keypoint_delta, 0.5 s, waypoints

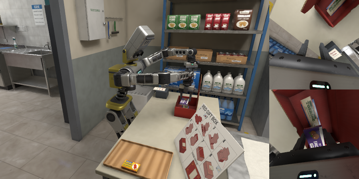R 408 580 1265, 0 100 0, 90 0 -44, 57. L 495 449 1496, 0 100 0, -99 0 -17, 38. Base. Camera 700, 0 36 93, 100 0 0

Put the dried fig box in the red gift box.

R522499550507501489495501511 L500499500
